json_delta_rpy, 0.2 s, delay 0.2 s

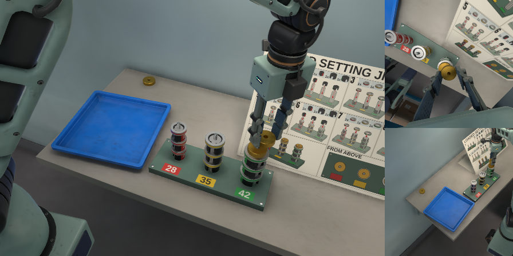R 363 -399 184, 0 -1 -100, 60 -80 1, 43. Base. Camera -133 -333 653, 70 14 -70, 22 -98 2

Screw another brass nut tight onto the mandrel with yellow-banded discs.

{"arm": {"position": {"x": 2.3, "y": 17.0, "z": -0.3}, "rotation": {"roll": -0.1, "pitch": 0.0, "yaw": 17.1}, "grip": 0.24}}
